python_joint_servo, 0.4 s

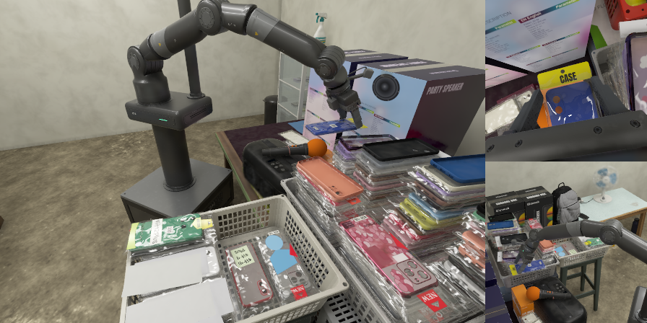R joints -87 63 5 50 22 45 -56, -10 862 393, -33 39 -86, 75 66 1, 79. Camera 840 898 715, -74 -40 -53, -46 89 -3
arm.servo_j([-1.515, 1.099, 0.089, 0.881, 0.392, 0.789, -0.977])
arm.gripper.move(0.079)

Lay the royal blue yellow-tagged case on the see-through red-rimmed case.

arm.servo_j([-1.465, 0.893, 0.010, 1.148, 0.435, 0.674, -0.852])
arm.gripper.move(0.073)
